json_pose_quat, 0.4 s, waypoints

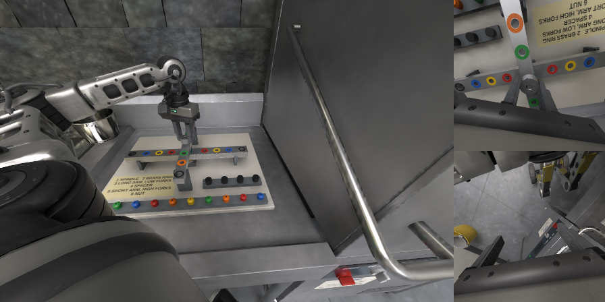R 210 -280 297, 0 0 -100, 0 100 0, 110. L 348 447 134, 0 0 -100, -33 94 0, 33. Base. Head 40 38. Camera 106 55 418, 60 51 -62, 64 -77 0
{"right": {"position": [0.210, -0.280, 0.297], "rotation": [0.000, 0.000, 1.000, 0.000], "gripper": 0.110}, "left": {"position": [0.348, 0.447, 0.134], "rotation": [0.000, -0.168, 0.986, -0.001], "gripper": 0.033}, "base": [0.000, 0.000, 0.000], "head": [0.699, 0.665]}

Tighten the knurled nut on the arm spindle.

{"left": {"position": [0.349, 0.447, 0.133], "rotation": [0.000, -0.547, 0.837, 0.000], "gripper": 0.044}, "head": [0.697, 0.664]}
